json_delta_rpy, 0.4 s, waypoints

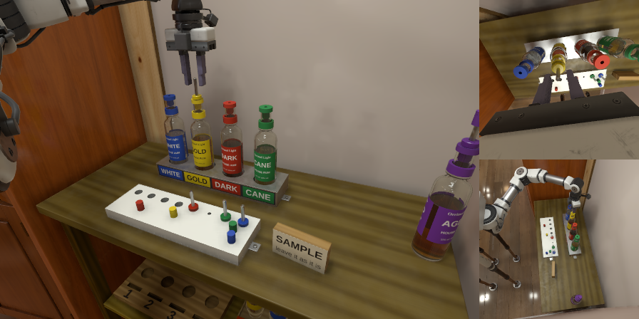R 766 103 299, 0 1 -100, 9 -100 0, 30. Base. Camera 176 -319 457, 78 40 -48, 44 -90 -4

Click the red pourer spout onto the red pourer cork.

{"arm": {"position": {"x": -56.6, "y": -24.5, "z": -4.6}, "rotation": {"roll": 0.1, "pitch": -0.1, "yaw": 0.1}}, "base": {"forward": 0.2, "left": 0.0, "turn_left": 0.0}}
